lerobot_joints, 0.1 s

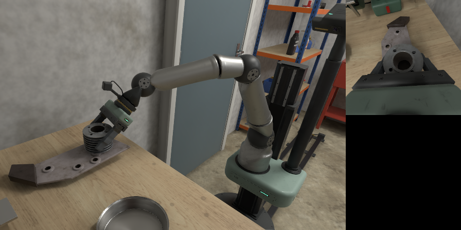R joints 13 26 -18 79 37 33 141, 703 -274 68, 74 -15 -66, -20 -98 0, 85. Torso joints 288. Base. Camera 998 276 471, -68 -57 -46, -67 74 8
{"j1.pos": 13.3, "j2.pos": 25.9, "j3.pos": -18.3, "j4.pos": 79.0, "j5.pos": 36.9, "j6.pos": 32.9, "j7.pos": 141.4, "grip.pos": 77, "t1.pos": 288.1, "forward.pos": 0.0, "left.pos": 0.0, "turn_left.pos": 0.0}

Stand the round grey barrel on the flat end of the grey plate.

{"j1.pos": 13.5, "j2.pos": 25.9, "j3.pos": -17.7, "j4.pos": 80.3, "j5.pos": 37.6, "j6.pos": 31.7, "j7.pos": 140.5, "grip.pos": 68, "t1.pos": 288.3, "forward.pos": -0.2, "left.pos": 0.0, "turn_left.pos": 0.0}
